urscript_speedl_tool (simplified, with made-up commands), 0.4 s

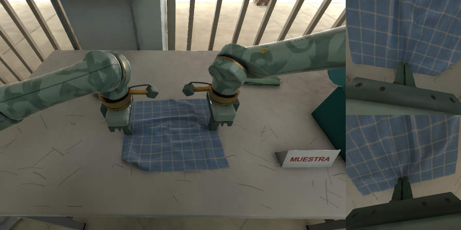R 122 402 294, 1 100 0, -2 0 100, 2. L -132 402 279, 0 100 0, 6 0 -100, 2. Base. Head 0 50. Camera 415, 0 77 64, 100 0 0

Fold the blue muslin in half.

right: speedl(in_tool([-0.001, 0.005, -0.063, -0.06, 0.00, 0.01]), a=5)
right: rq_move(252)
left: speedl(in_tool([-0.002, -0.007, -0.065, 0.06, 0.00, 0.06]), a=5)
left: rq_move(250)
set_base([0.000, 0.000, 0.000])
set_head([0.00, 0.00])
